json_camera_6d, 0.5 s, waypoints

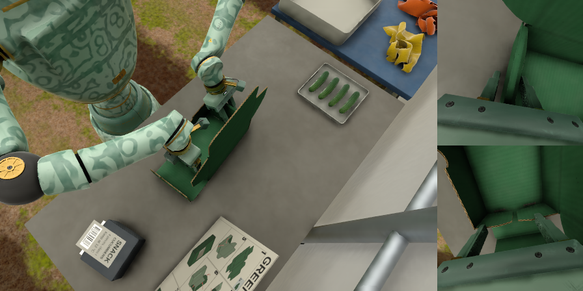R -106 39 762, -2 35 94, 81 56 -19, 91. L 39 -109 876, 35 58 73, -58 75 -32, 38. Base. Camera 813, 1 -36 -93
{"right": {"position": [-0.106, 0.039, 0.762], "rotation": [0.588, -0.754, 0.293, 0.809, 0.556, -0.191], "gripper": 0.091}, "left": {"position": [0.039, -0.109, 0.876], "rotation": [0.737, 0.310, -0.600, -0.578, 0.750, -0.323], "gripper": 0.038}, "base": [0.000, 0.000, 0.000]}

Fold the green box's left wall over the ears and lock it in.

{"right": {"position": [-0.106, 0.045, 0.773], "rotation": [0.588, -0.750, 0.303, 0.808, 0.557, -0.191], "gripper": 0.092}, "left": {"position": [0.047, -0.098, 0.898], "rotation": [0.728, 0.298, -0.617, -0.572, 0.761, -0.306], "gripper": 0.036}, "base": [0.000, 0.000, 0.001]}
